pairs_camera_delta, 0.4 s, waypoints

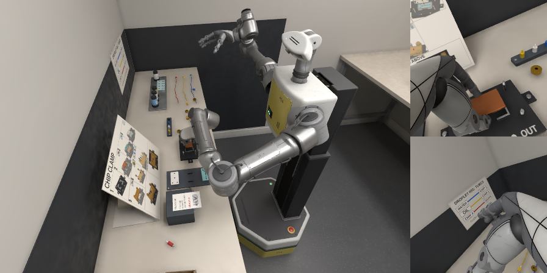R 14 -480 1200, -72 68 -7, -60 -57 56, 104, tips 9 -10 133, 25 112 135, 7 113 135, -11 113 131. L -91 28 1211, -1 52 85, 99 -11 8, 20, tips 14 -25 134, 16 -73 135, 7 -48 68, -11 -46 60. Base. Camera 891, -2 -74 -67

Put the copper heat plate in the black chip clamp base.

R: position x=+0 y=+0 z=+0 rotation rx=+0.1 ry=+0.0 rz=+0.0 | L: position x=+0 y=+16 z=+14 rotation rx=+0.1 ry=-0.1 rz=+0.0 grip=-15 thumb thumb_x=+0 thumb_y=-16 thumb_z=-4 index index_x=+2 index_y=+15 index_z=-4 middle middle_x=+0 middle_y=+0 middle_z=+0 ring ring_x=+0 ring_y=+1 ring_z=+0 | base forward=+0 left=+0 turn_left=+0.0
